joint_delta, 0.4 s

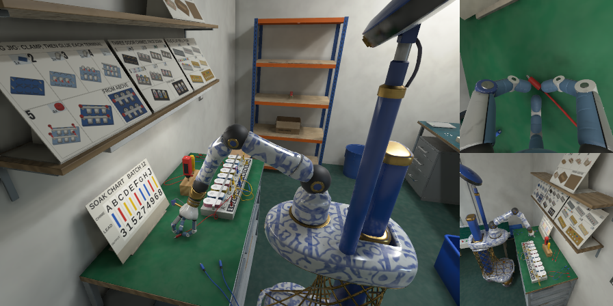R joints -6 57 -13 97 83 35 52, 610 78 15, 30 42 -86, -50 -70 -51, 20, tips 0 -18 133, 15 9 133, -16 9 133. Torso joints 589. Base. Camera 169 837 837, 23 -87 -43, -97 -26 0

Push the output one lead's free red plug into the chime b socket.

R507522510489518491479501t500500500i500500500m500501500 B500500500
